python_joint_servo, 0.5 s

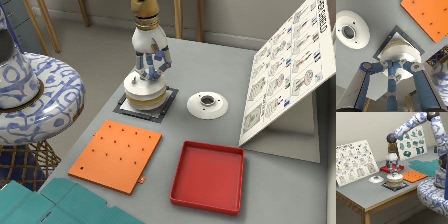R joints 27 29 60 115 -32 54 -137, 433 146 106, 1 0 -100, -99 -12 -1, 0, tips 0 -8 144, 7 8 144, -5 3 144. Torso joints 527. Base. Camera 729 -473 614, -28 67 -69, 94 34 -6
arm.servo_j([0.472, 0.508, 1.052, 2.006, -0.562, 0.939, -2.393])
arm.gripper.move(0.000)
arm.move_thumb(0.000, -0.008, 0.144)
arm.move_index(0.007, 0.008, 0.144)
arm.move_middle(-0.005, 0.003, 0.144)
torso.move(0.527)
base.move(0.000, 0.000, 0.000)

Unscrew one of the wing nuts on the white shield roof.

arm.servo_j([0.389, 0.433, 0.932, 1.985, -0.445, 0.934, -1.953])
arm.gripper.move(0.023)
arm.move_thumb(0.000, -0.019, 0.146)
arm.move_index(0.019, 0.010, 0.147)
arm.move_middle(-0.016, 0.009, 0.146)
